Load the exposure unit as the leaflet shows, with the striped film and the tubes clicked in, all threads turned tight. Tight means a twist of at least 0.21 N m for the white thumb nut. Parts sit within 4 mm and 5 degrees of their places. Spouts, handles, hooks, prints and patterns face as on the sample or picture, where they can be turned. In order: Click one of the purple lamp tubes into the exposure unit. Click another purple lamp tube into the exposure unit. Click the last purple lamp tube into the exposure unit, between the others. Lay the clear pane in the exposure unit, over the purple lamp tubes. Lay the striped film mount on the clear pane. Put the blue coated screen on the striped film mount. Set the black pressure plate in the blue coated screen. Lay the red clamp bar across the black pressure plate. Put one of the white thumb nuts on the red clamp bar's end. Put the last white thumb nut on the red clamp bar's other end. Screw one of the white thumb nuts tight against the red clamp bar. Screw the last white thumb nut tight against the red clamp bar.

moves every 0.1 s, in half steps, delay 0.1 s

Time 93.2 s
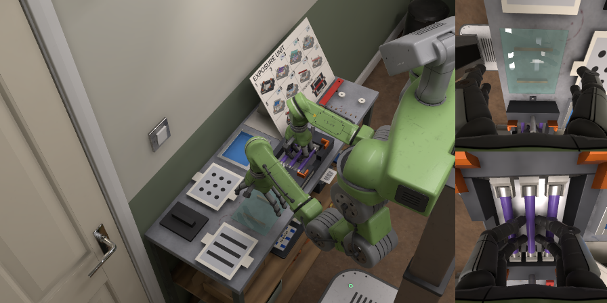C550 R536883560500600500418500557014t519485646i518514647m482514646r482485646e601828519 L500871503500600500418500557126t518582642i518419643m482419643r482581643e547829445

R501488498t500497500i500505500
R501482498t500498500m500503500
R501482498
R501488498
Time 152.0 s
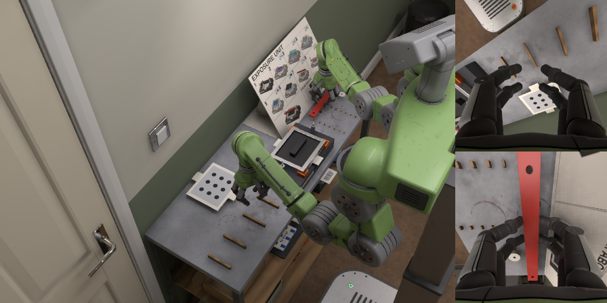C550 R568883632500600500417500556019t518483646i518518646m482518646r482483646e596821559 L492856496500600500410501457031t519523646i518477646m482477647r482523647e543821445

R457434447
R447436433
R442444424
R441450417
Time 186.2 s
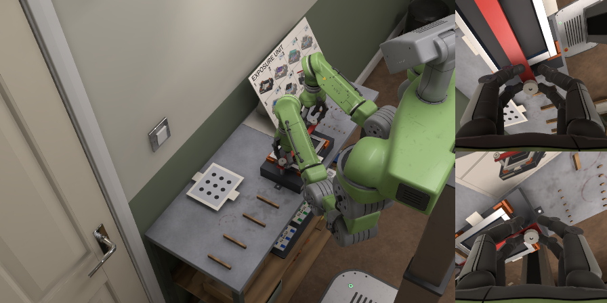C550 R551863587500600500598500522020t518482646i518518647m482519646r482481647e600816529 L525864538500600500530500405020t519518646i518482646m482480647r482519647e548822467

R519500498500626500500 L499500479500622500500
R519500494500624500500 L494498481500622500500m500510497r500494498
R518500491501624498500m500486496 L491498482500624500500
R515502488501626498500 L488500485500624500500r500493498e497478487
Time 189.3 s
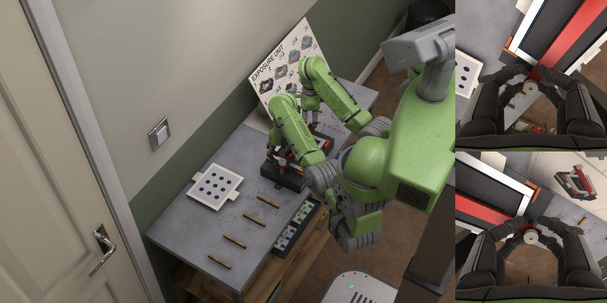C550 R548863584501600501511499599025t518479646i518520647m482519646r482481646e597829531 L521864542500600500600500497025t519521646i518480646m482481646r482519646e546802469

R496498498m500498497r500506496 Lm500503497r500502498
Rm500499499r500505498 Li500498500m500502498r500503499
Rm500499500r500504499 Lm500501499r500504501
Rm500501500r500502499 Lm500500499r500505502
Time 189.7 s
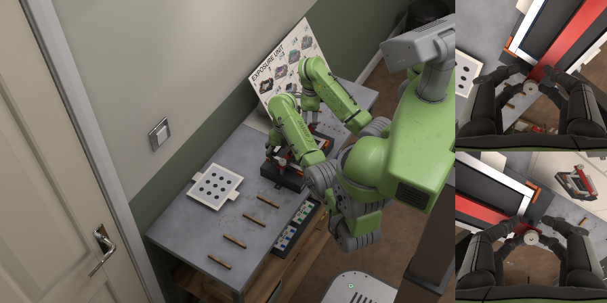C550 R548863584500600501511499599036t518474646i518526647m482520644r482481644e597829531 L521864542500600500600500498036t519526646i518474646m482480644r482522644e546802469

Rm500501501r500501500 Lm500499500
Rm500502501r500501500 Lm500499501
Rm500503501r500500501 Lm500498502r500501501
Rm500504501r500499500 Lm500497502
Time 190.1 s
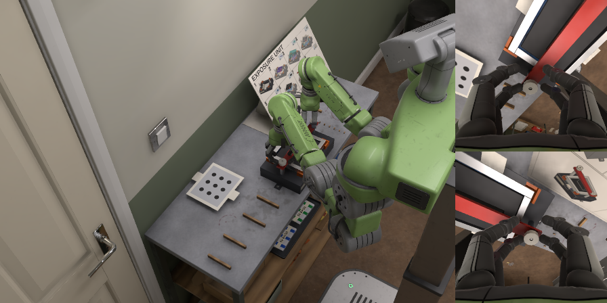C550 R548863584500600501511499599036t518474646i518526647m482522645r482479645e597829531 L521863542500600500600500498036t519526646i518474646m482478645r482526646e546802469

Rr500498501 Lm500497501
Rr500498501 Lm500497501
Rm500501501r500497501
R500498496500492500500r500497501 L499500497500492500500
R499500493500470500500 L496500496500470500500
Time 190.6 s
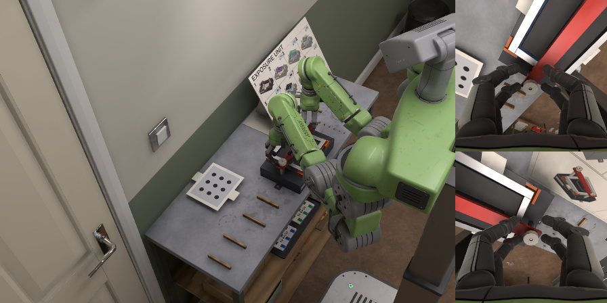C550 R548863584500600501511499599036t518474646i518526647m482526646r482476646e597829531 L521864542500600500600500498036t519526646i518474646m482474646r482526647e546802469

R502502487500440500500 L491498495500442500500
R505500485500410500500 L488498492500410500500
R507500481500388500500 L486498488500386500500
R510498480500378500500 L487500487500378500500
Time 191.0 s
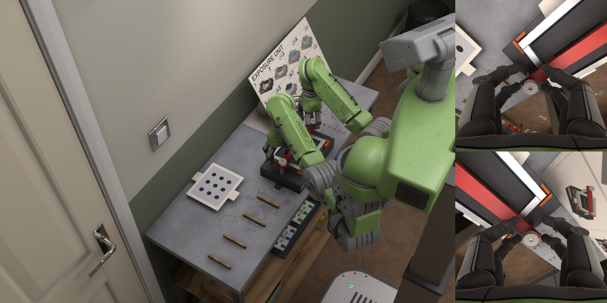C550 R548864582500600501471499596036t518474646i518526647m482526647r482475647e598828529 L519863541500600500593500537036t519526646i518474646m482474647r482526647e545804469

R515498483501376498500 L488500483500378500500
R517498488501378498500 L492500480500378500500
R518500491498378499500 L496500478500376500500
R518500496498378499500 L499498479500376500500
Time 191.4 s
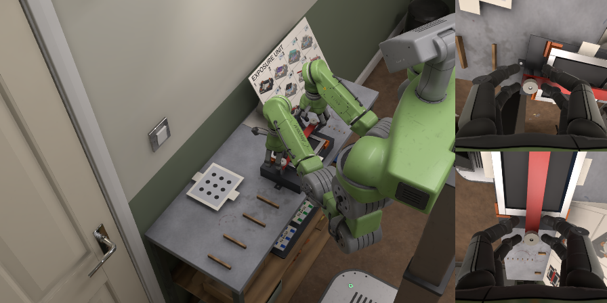C550 R551864579500600501407500538036t518474646i518526647m482526647r482475647e601825525 L517864539501600500530500596036t519526646i518474646m482474647r482526647e545809467

R518498500500378500500 L505498480500378500500
R518498505501378498500 L510500480498378499500
R517498506501378498500 L513500484498378499500
R515498510500376500500 L515500488498376499500
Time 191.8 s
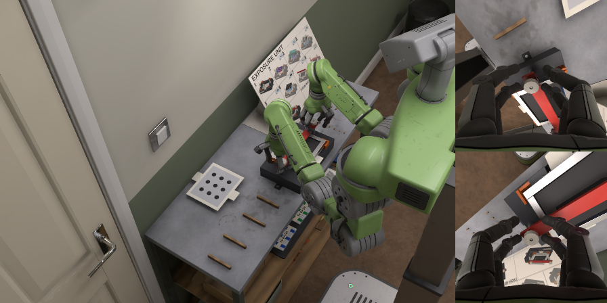C550 R554864580500600500412500452036t518474646i518526647m482526647r482475647e604821524 L517864535501600501444500583036t519526646i518474646m482474647r482526647e546814464

R512498513500376500500e502490501 L517500488498378499500e507514495
R506498514500378500500 L517500493500378500500
R503498517501378498500 L519498498500376500500
R498498517501376498500e495472511 L519498503498376499500
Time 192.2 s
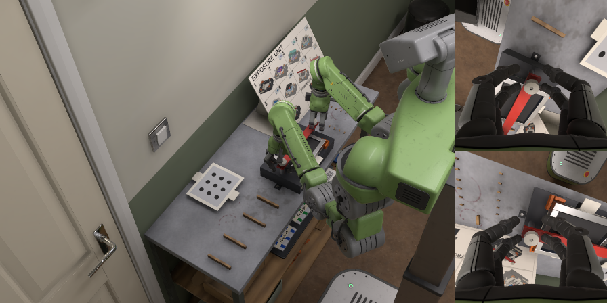C550 R557864583500600500494500400036t518474646i518526647m482526647r482475647e604816525 L521864533500600501400500497036t519526646i518474646m482474647r482526647e547819462

R495498515500376500500e492480512 L518498505498376499500
R491498513500378500500e491488513 L516498508500378500500e500510509
R488498510500378500500 L512500511500378500500
R485496508500378500500e489492512 L508498515500378500500e499502511
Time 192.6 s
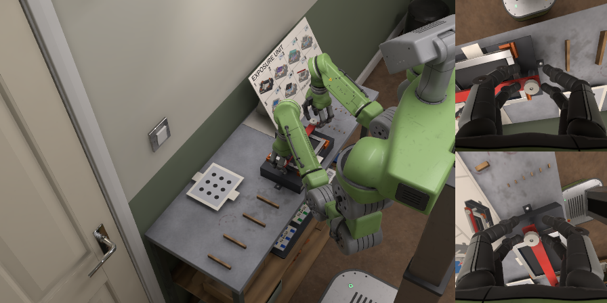C550 R555864587501600500574500433036t518474646i518526647m482526647r482475647e602812527 L524864535500600500440500420036t519526646i518474646m482474647r482526647e548822465

R483500503500376500500 L505500516500378500500
R482498500502376501500e490500506 L501498516500378500500e498502513
R482498495500378500500 L497498514501376498500
R484498492500378500500 L494498512501376498500
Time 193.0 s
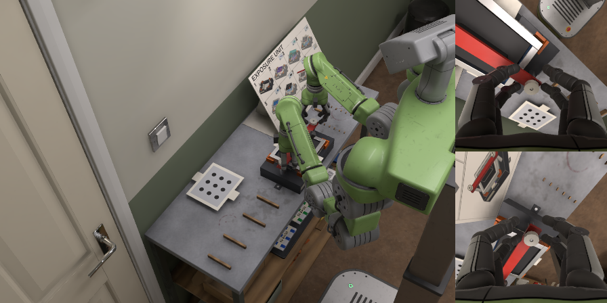C550 R552864588501600500599499516036t518474646i518526647m482526647r482475647e600811529 L525864539500600500525500403036t519526646i518474646m482474647r482526647e547823468

R486496488500386500500 L490498511500386500500
R491498487500412500500 L490498506500412500500
R494498490499442502500 L494498504500442500500
R498498495499472502500 L498498499502472501500
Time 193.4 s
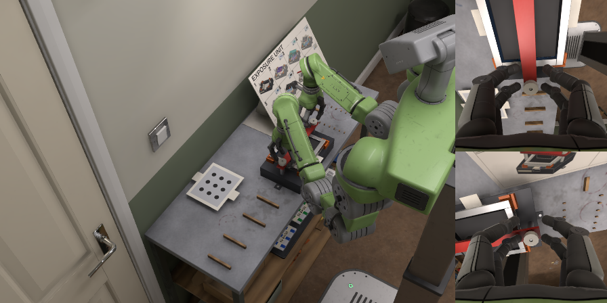C550 R549864586501600501563499578036t518474646i518526647m482526647r482475647e600808528 L523864541501600500584499445036t519526646i518474646m482474647r482526647e546824471

R502498496500492500500
L502500496500500500500
hold
hold
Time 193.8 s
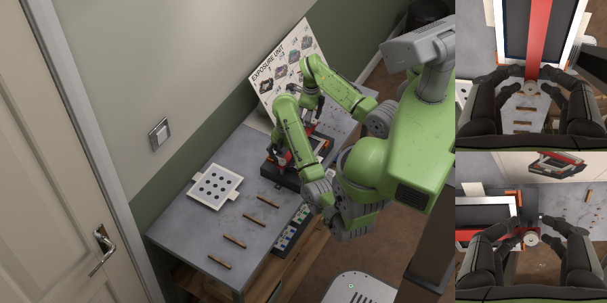C550 R549864586500600500556500583036t518474646i518526647m482526647r482475647e600808528 L523864541501600500587499452036t519526646i518474646m482474647r482526647e546825471

Rt500504500i500495500m500495500r500505500 Lt500496500i500504500m500504500r500495500
Rt500505500 Li500505500m500505500
Ri500494500m500495500r500505500 Lt500496500m500505500r500495500
Rt500505500i500495500m500495500r500505500 Lt500496500i500505500m500505500r500495500
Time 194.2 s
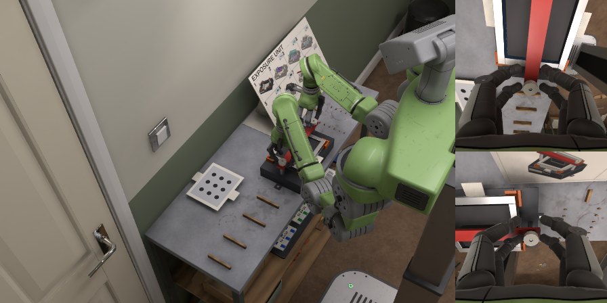C550 R549864586500600500557500582027t518478646i518521647m482521647r482479647e600808528 L523864541501600500587499451028t519522646i518478646m482478647r482522647e546825471

Rt500503499i500495498m500495498r500505498 Lt500496500i500504500m500504500r500496500
Rt500515494i500477490m500477490r500524490 Lt500498500i500504499m500505499r500495499
Rt500527486i500462477m500461477r500540476 Lt500487494i500521491m500523490r500478490
Rt500528484i500462474m500456471r500545471 Lt500475487i500536479m500538478r500462478
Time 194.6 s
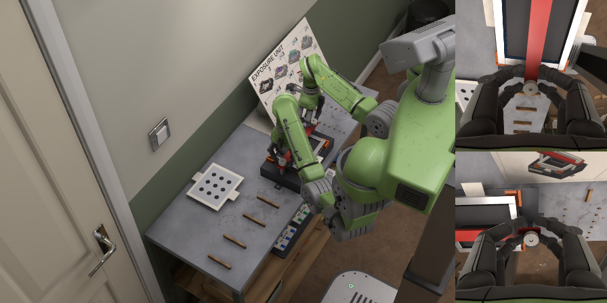C550 R549864586500600500557500582000t518492642i518503639m482518646r482482646e600808528 L523864541501600500587499451015t519516645i518486645m482481646r482518646e546825471

R501498498500508500500t500491505i500515507m500500501r500501501 L502498496500508500500t500475486i500535477m500541474r500459474
R504496500500530500500t500489505i500517508e498514504 L504496493502530501500t500510505i500485507m500501501r500500501
R508496502502558501500i500517507 L507496490502558501500
R513500505502592501500 L509496487500590500500t500510505i500484507
